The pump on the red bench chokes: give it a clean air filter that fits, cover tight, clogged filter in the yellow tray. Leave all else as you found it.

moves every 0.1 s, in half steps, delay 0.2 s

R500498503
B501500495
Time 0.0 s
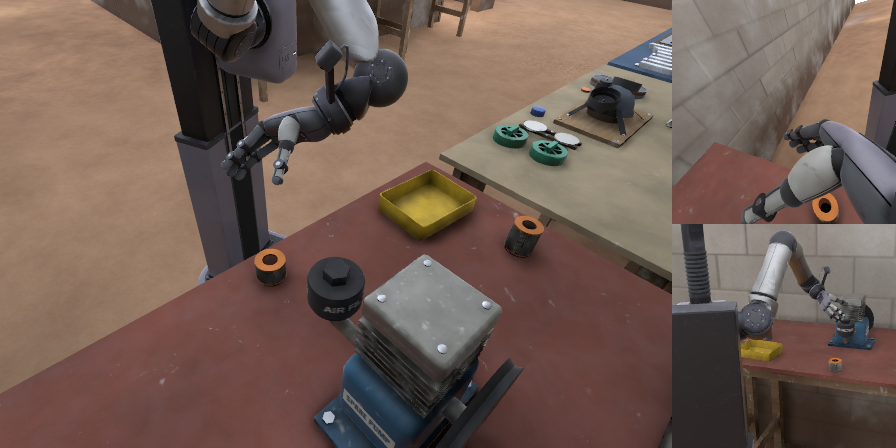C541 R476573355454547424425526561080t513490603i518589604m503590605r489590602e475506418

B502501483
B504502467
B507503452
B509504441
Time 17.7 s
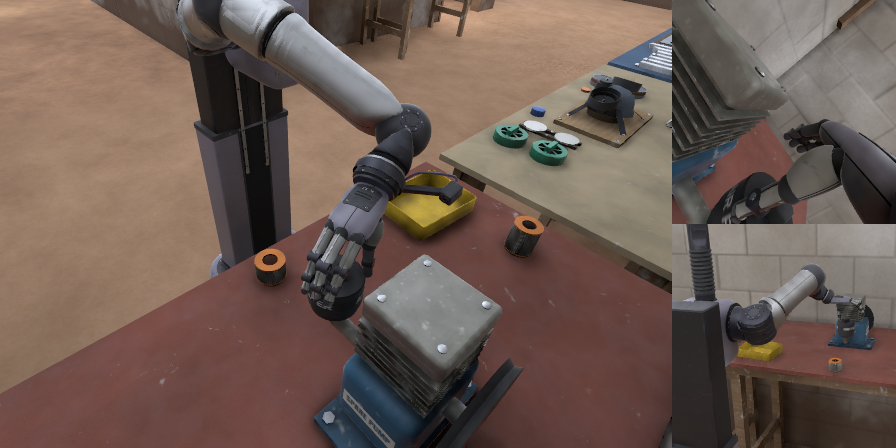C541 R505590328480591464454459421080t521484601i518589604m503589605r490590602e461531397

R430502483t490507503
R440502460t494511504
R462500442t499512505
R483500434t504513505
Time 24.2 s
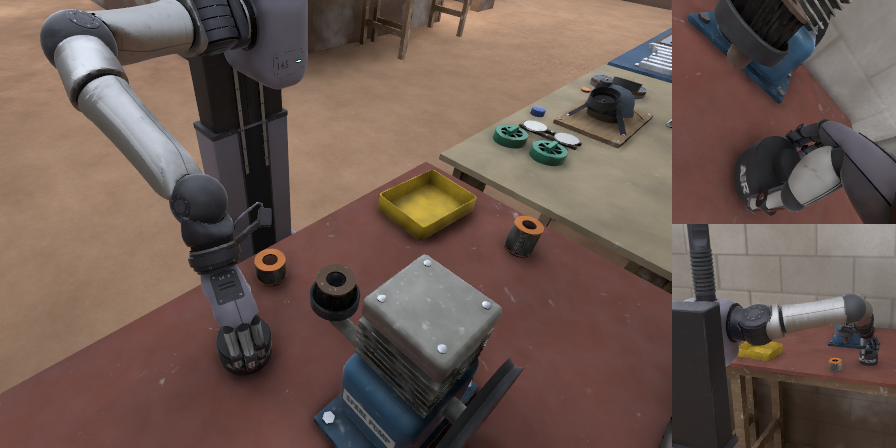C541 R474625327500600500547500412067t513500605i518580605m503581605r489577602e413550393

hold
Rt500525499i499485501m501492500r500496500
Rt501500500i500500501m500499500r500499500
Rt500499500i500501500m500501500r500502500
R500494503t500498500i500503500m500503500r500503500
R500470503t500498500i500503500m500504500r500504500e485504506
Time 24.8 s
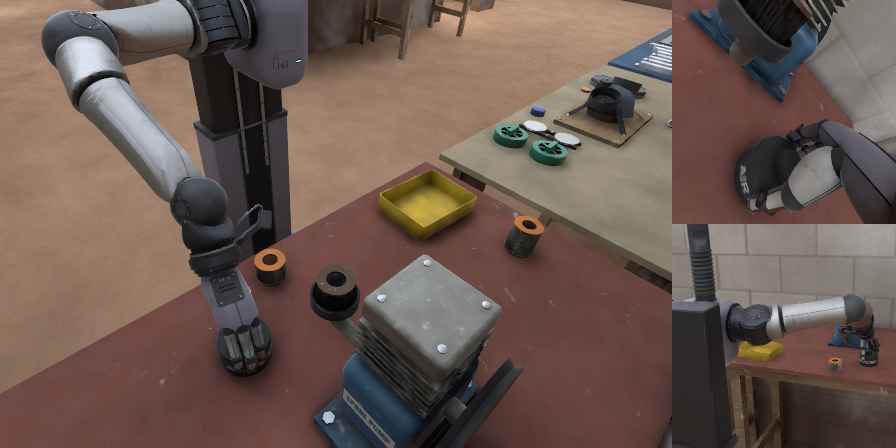C541 R474625327500600500547500412071t513498605i518581606m503582605r489578602e413550393

R500438503500502497500t500495499i500505499m500507500r500508500e476496512
R499398502500516484500t500494499i500505499m500505500e460496519
R498368503501532470500r500507500e445498528
R501354506502548456500e444504530
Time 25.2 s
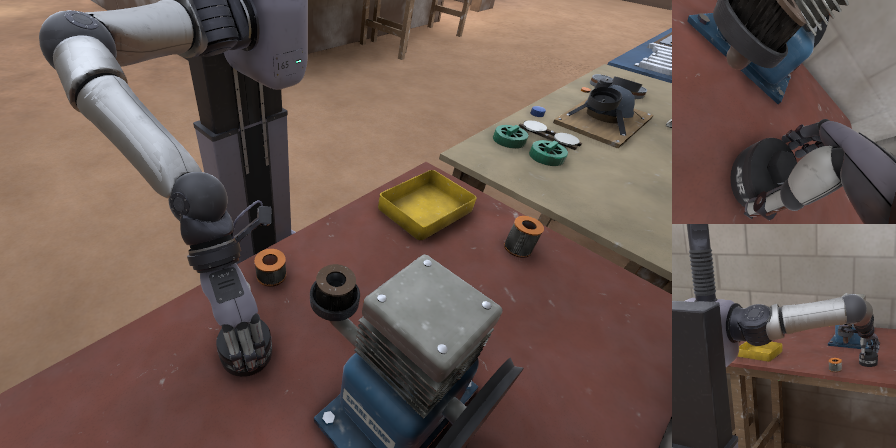C541 R474620327500600500546500411080t513494604i518586605m503588605r489585602e409549395

R510356510503558447500e451510527
R531380519506564441500
R555410527505568438500
R581446536505568438500
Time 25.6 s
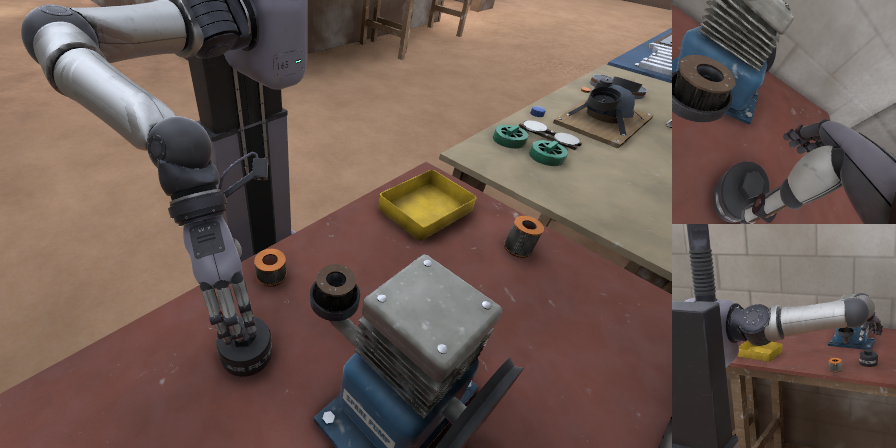C541 R475598327523597498522493403080t513490604i518589604m503589605r489590602e401550399

R600474540504566440500
R607504538503558447500
R603528530502548456500
R587548515501532470500
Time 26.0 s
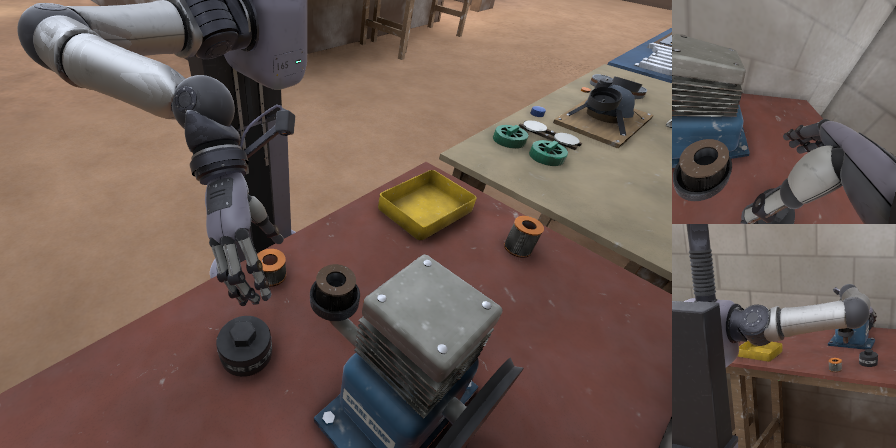C541 R488589332550585487484495401080t513490604i518589604m503589605r489590602e405547398

R567558502
R546550496
R529536495501502496500
R516520500
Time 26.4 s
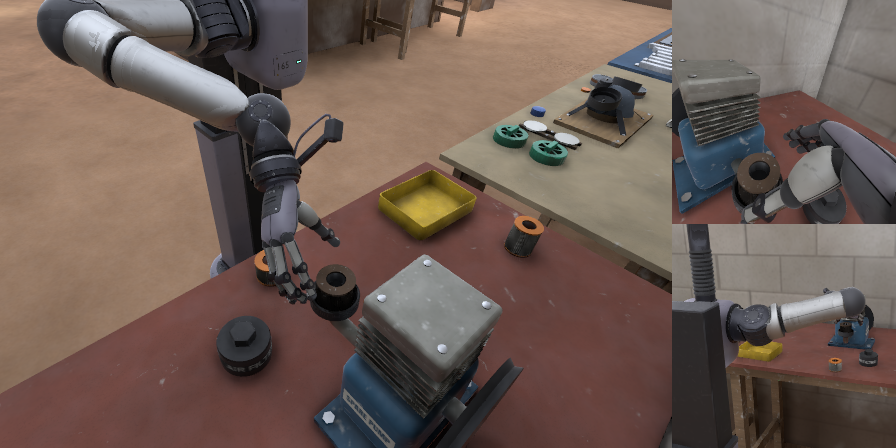C541 R501596334560577478466499406080t513490604i518589604m503589605r489590602e416545393

hold
hold
hold
hold
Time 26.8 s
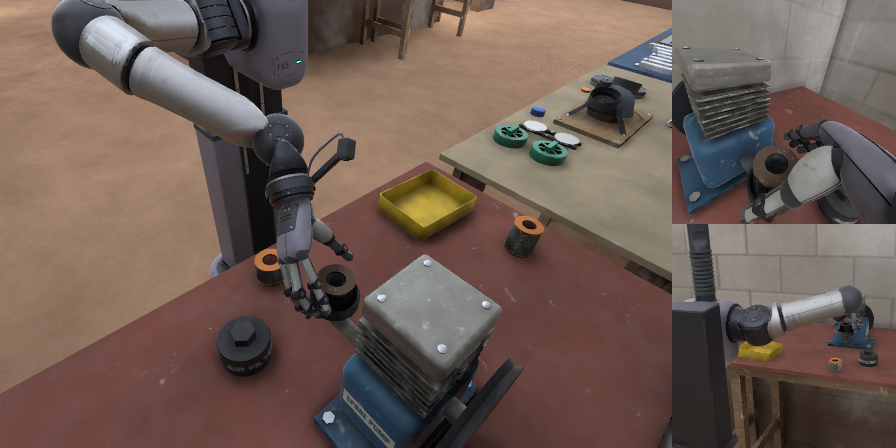C541 R504600333561576478466500406080t513490604i518589604m503589605r489590602e419545392

Rt500507501i500494501m500496500r500496500
Rt500508501i500493501m500495500r500495500
Rt500507501i500494501r500495500
Rt500505500i500495500m500495500r500495500
Rt499504500i500496500m500495500r500495500
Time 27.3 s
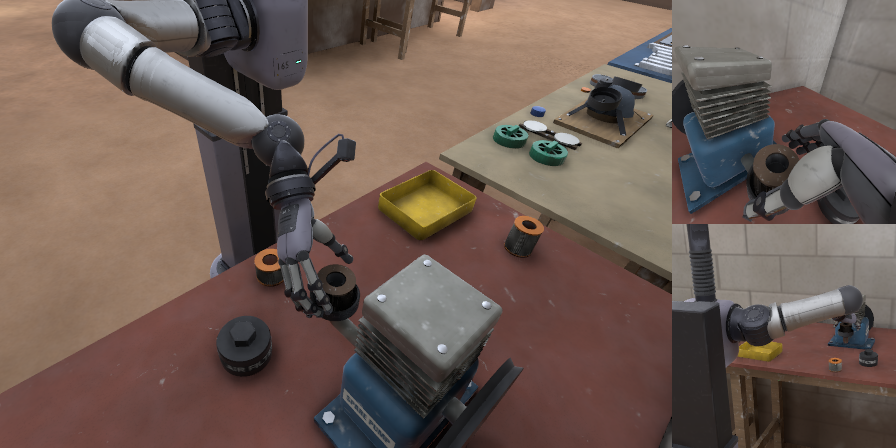C541 R504600333561576478466500406074t513497605i518582605m503585605r489586602e419545392

Rt499504500i500496500m500495500r500495500
Rt500504500i500496500m500495500r500495500
Rt500504500i500496500m500495500r500495500
Rt500504500i500496500m500495500r500495500
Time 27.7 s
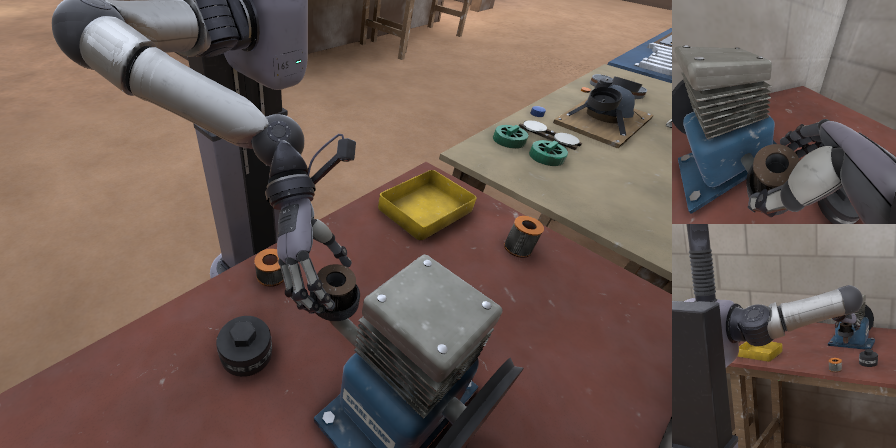C541 R504600333561576478466500406064t512502605i518577606m503580605r489580602e419545392

Rt500504500i500496500m500495500r500495500
Rt500504500i500496500m500495500r500495500
Rt500504500i500496500m500495500r500495500
Rt500504500i500496500m500495500r500495500
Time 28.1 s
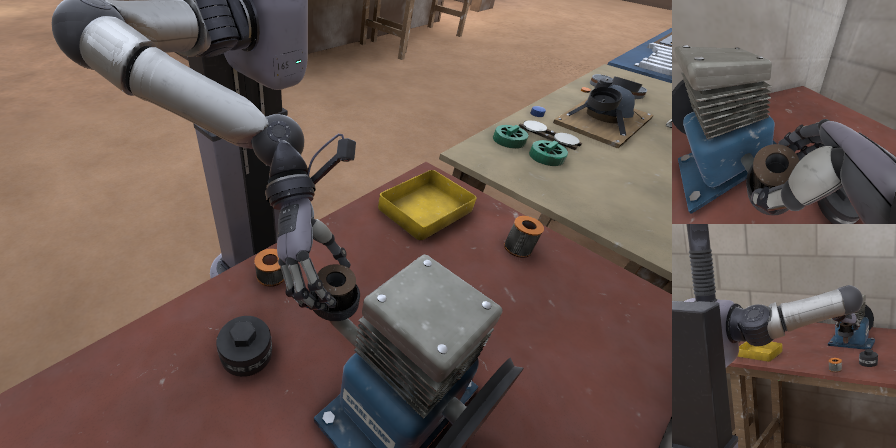C541 R504600333561576478466500406054t513506605i518572606m503573605r489573602e419545392

Ri500496500m500495500r500495500
Rt500499500i500501500m501500500r500495500
Rt500506500i500498500m500499500r500499500
Rt501514498i500494499m500497499r500499500
Rt501509499i500495499m500497499r500499500
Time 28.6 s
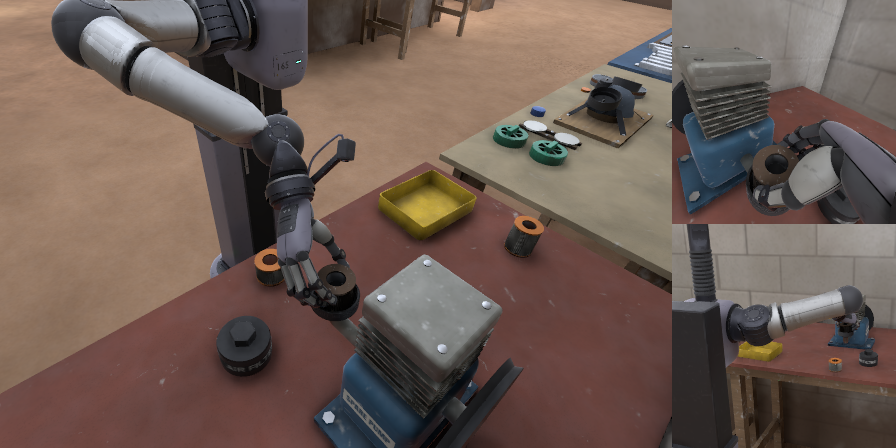C541 R504600333561576478466500406049t513508605i518569606m503569605r489568602e419545392

R502494501t500510499i500493499m500495499r500498500
R502474501t500510499i500492499m500494499r500497500e493498502
R503448502t500512499e489494504
R506434512500498500500t501514498i499491499m500494499r500498500
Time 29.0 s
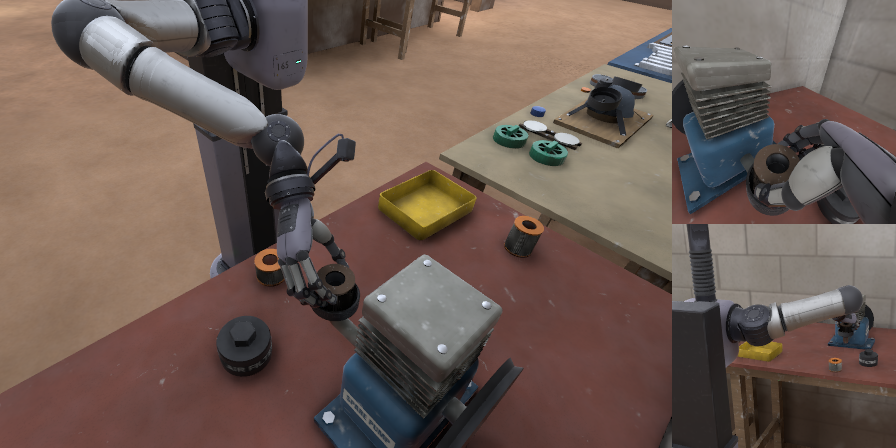C541 R504600333561576478466500406046t513511604i518569605m503569605r489568602e419545392

R515432527500494500500t501515498m501493499r500498500
R536450558500486500500t501516498i499490499r500497500
R556472587500478500500t501518497i500489499
R574490616500470500500
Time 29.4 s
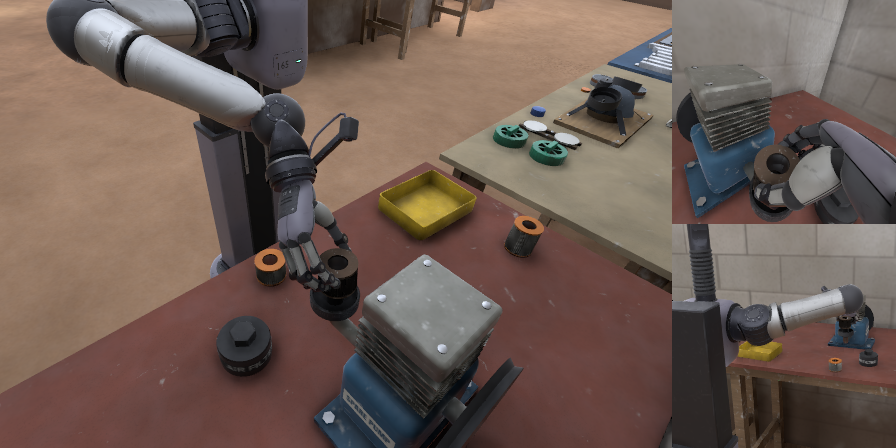C541 R505591335561576479468500405045t513511604i517568605m503569605r489565602e417543393

R583500631500466500500m500493499r500497499
R587506639500464500500
R590510641500464500500
R590516641500462500500e559488490
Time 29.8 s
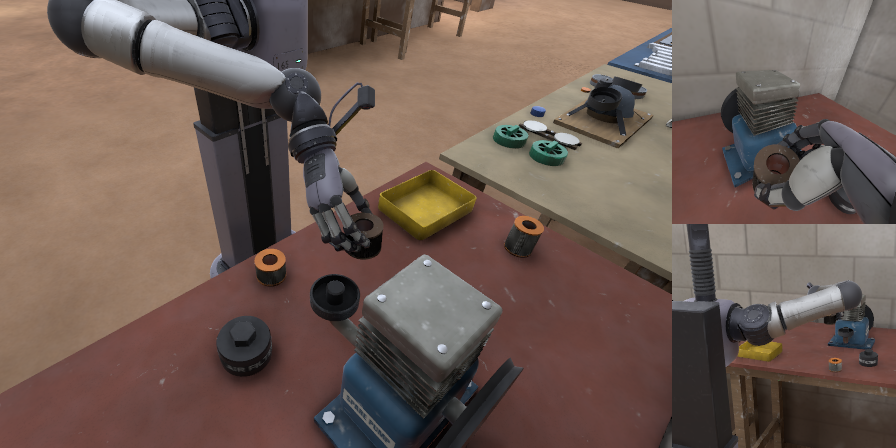C541 R516589353564576489482500402045t513511604i518568605m503569605r489564602e421540393

R590520641500462500500e566490491
R587524639500464500500e577494492
R587526639500464500500e583494494
R585530638500464500500
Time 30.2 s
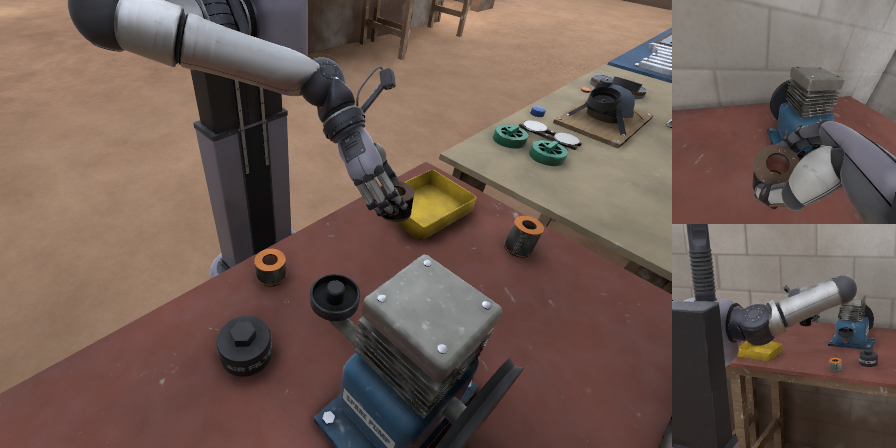C541 R530591375565576501502500400045t513511604i518568605m503568605r489563602e431538391

R585534635500464500500
R581538630500466500500
R574536619501468498500
R560530595501476498500
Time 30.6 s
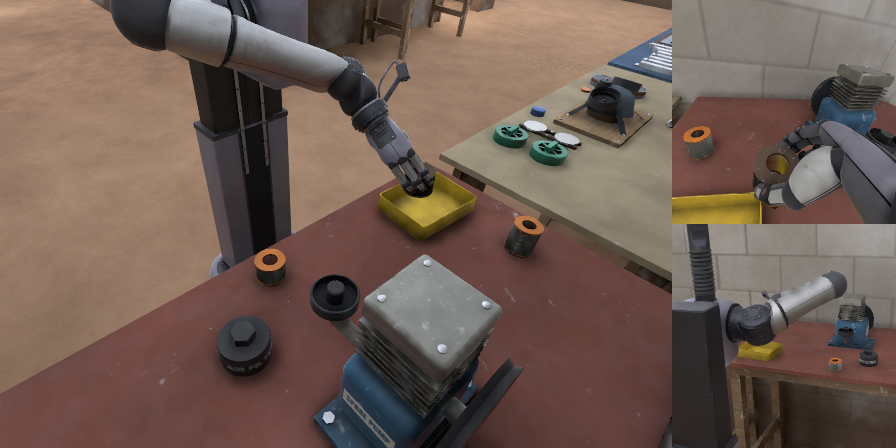C541 R544596396563576513521499402045t513511604i518568605m503568605r489563602e446537392

R543520569500482500500
R524512541500490500500
hold
hold
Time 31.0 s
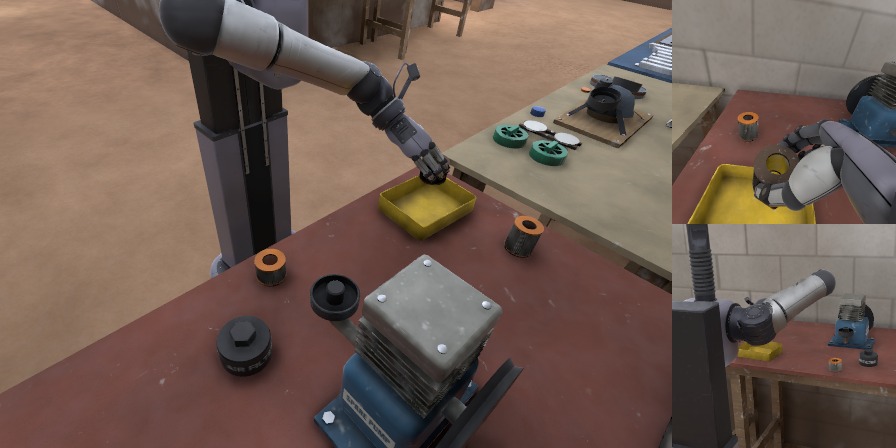C541 R553601411561576522534500406045t513511604i518568605m503568605r489563602e457538393

hold
hold
R501522506
R501546508e511534493
R501574508
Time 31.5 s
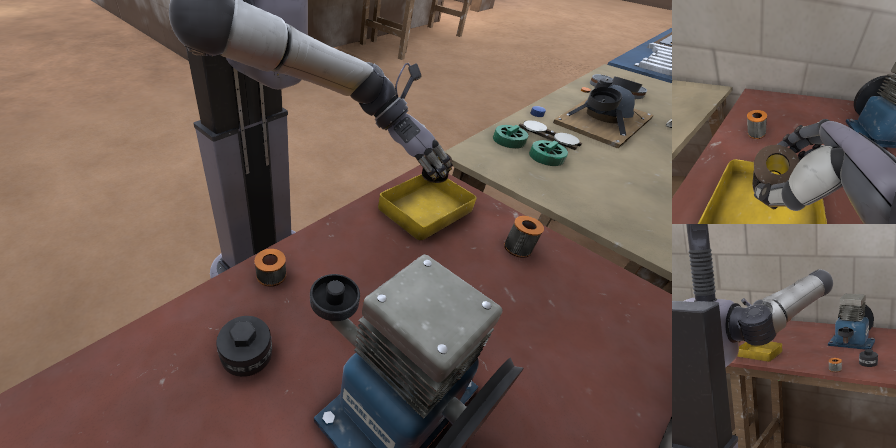C541 R553601412561576523535500406045t513511604i518568605m503568605r489563602e458539393

R501588508
R499590507
R499584507
R499564504
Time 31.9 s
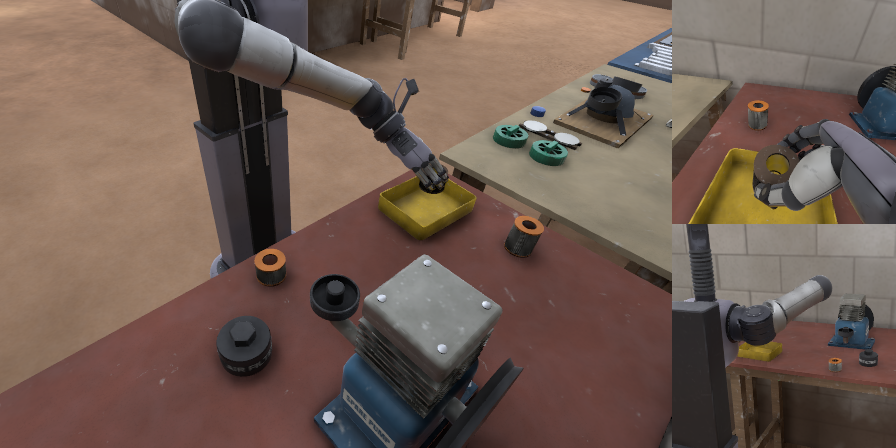C541 R554613413561576523535500406045t513511604i518568605m503568605r489563602e461547392

R500546503
R500526503
hold
R500504503
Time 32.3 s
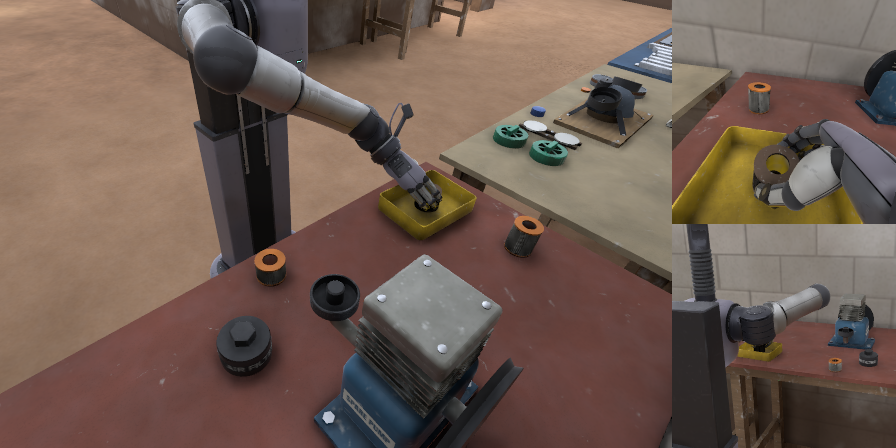C541 R554623413561576523535500406045t513511604i518568605m503568605r489563602e463553393

hold
hold
Rt500509499i499495499m500496499r500499500
R499494502t499500500i500499500m500499500r500500501
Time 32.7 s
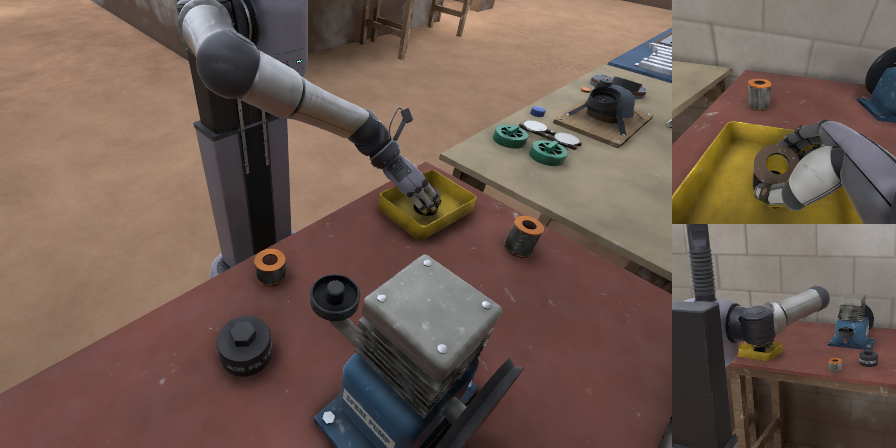C541 R554624414561576523535500406045t513511604i518568605m503568605r489563602e464553393

R499472502t500499500i500502500m500502500r500502500
R500442500t500498500i500503500m500503500r500503500
R495410496500502500500t500497500i500504500m500504500r500504500e471444498
R485394490500506503500t500492500i500507500m500508500r500512500e458434498
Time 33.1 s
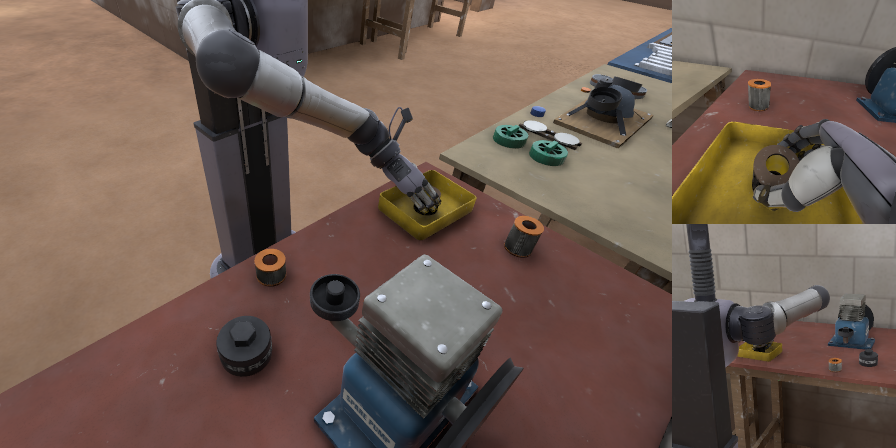C541 R553622413561576523535500406048t513508604i518569605m503570605r489564602e463551393

R466406479500510503500t500487500i500512500m500512500r500516500
R450432466501516506500t500490500r500514500
R442462460501518506500
R438482456499520507500r501503500
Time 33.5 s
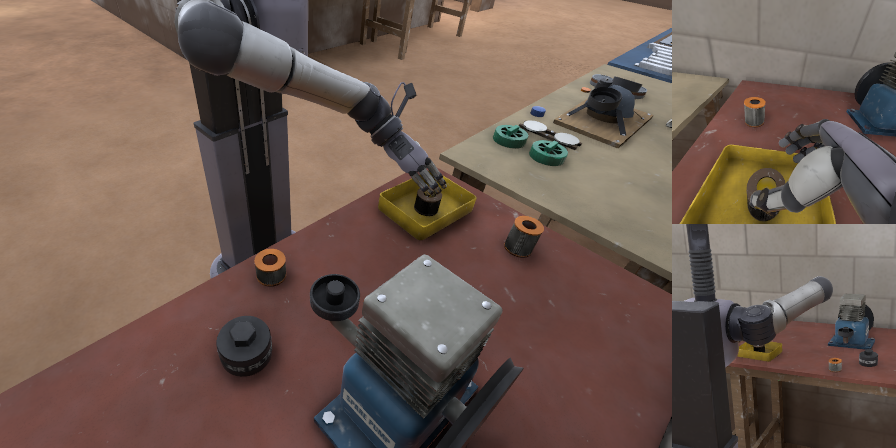C541 R551607411561577521532500405068t512499605i518579605m503580605r489578602e456542392

R420494443499524507500
R399500431500530510500
R378502420500536513500
R364504417500540513500e380510500
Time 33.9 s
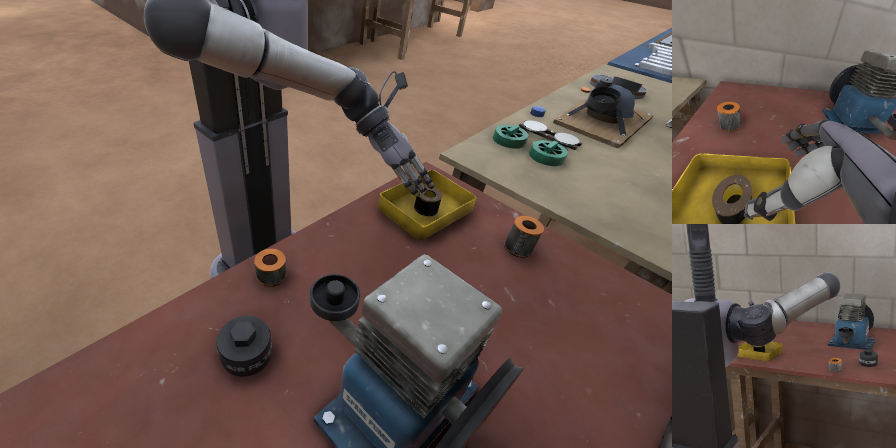C541 R540604403560579514521501402075t512495604i518582605m503583605r490583602e445539391

R359504418502542514500e373520507
R354504421502544514500
R351504424502542514500
R349504427500542513500
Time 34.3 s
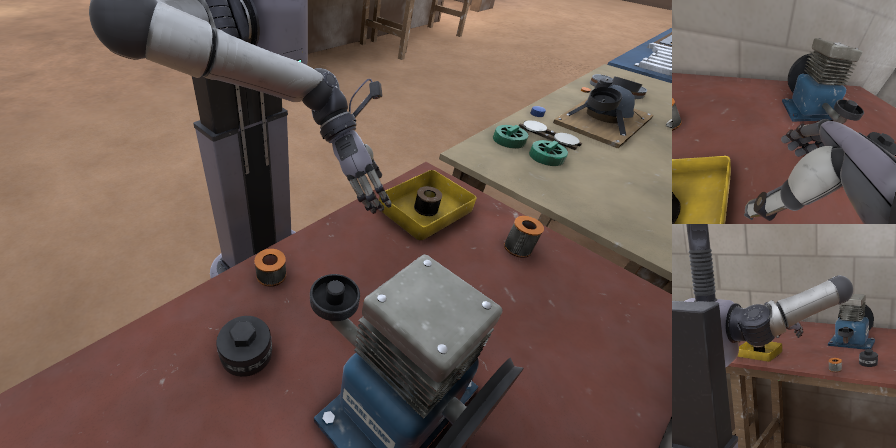C541 R519605389556583502499502400075t512495604i518583605m503583605r490583602e425541391

R348504432500542513500
R347504436500540513500
R353504441500538513500
R364504450500536513500
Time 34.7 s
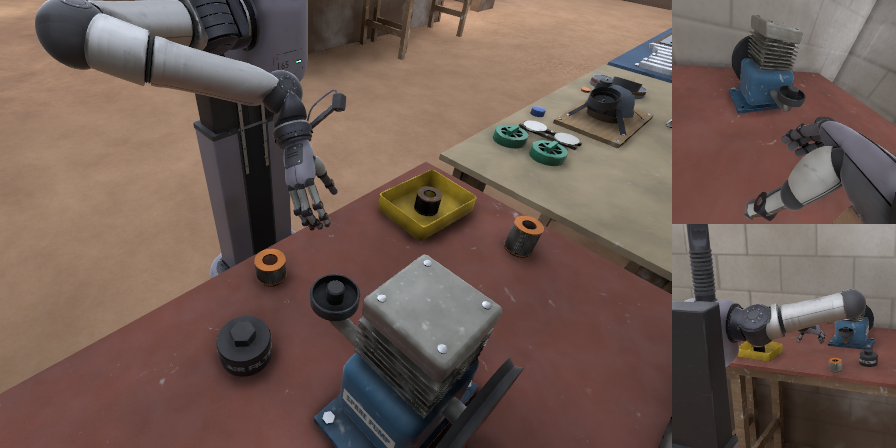C541 R495606376550586490477502403075t512495604i518583605m503583605r490583602e404550398

R394504460501528511500
R424502474501520508500
R457502484501512506500
hold
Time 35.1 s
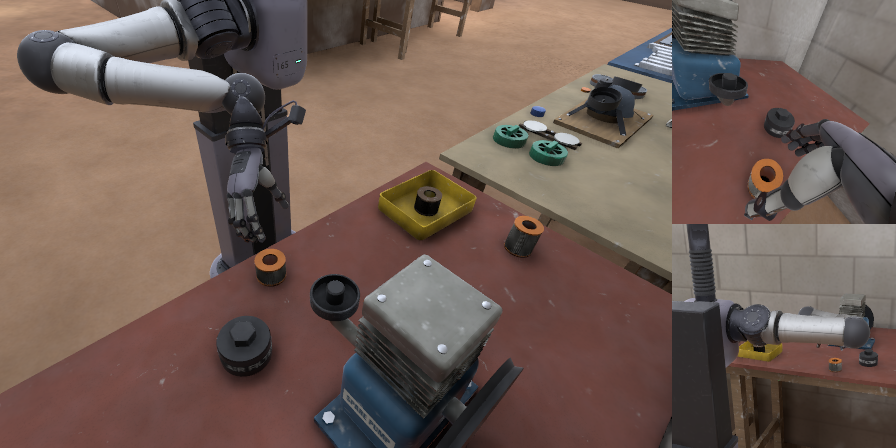C541 R475606368542589482460501408075t512495604i518583605m503583605r490583602e390564408

R492500497
hold
hold
hold
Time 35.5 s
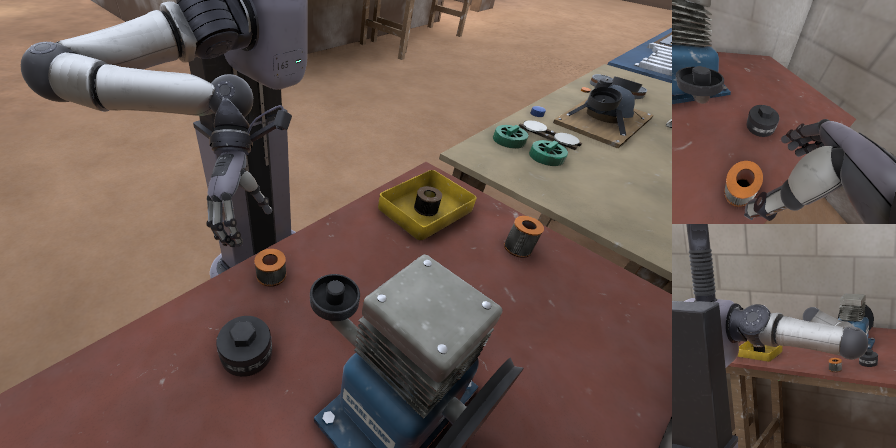C541 R470607367540590481457500410075t512495604i518583605m503583605r490583602e389566410

hold
hold
hold
R503498500
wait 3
R508518499t500504500i500496500m500496500r500497500
R517538498t500505501i500496501m500498500r500496500
R525560494t500503500i500497500m500497500r500498500
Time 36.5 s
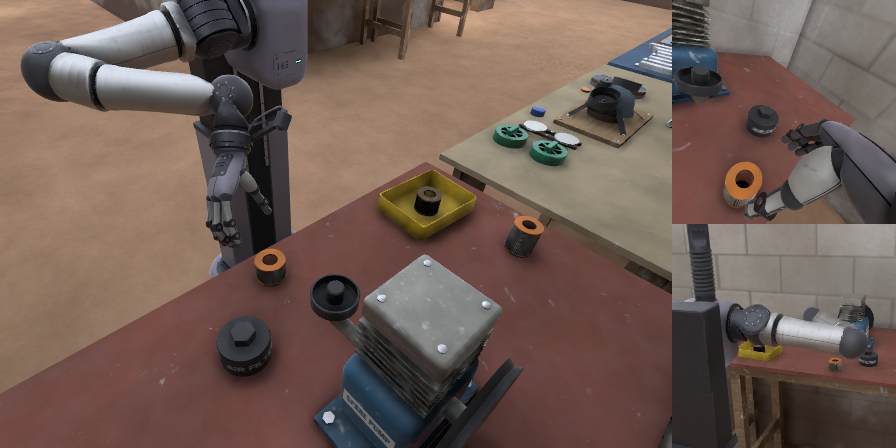C541 R471607366540590481457500410073t513496605i518582605m503582605r490583602e389566409

R529572492t500505500i500497500r500499500
R530572491498500499500t500511500i500493500m500497500r500499500
R527566491t500499500i500501500m500499500
R522550492
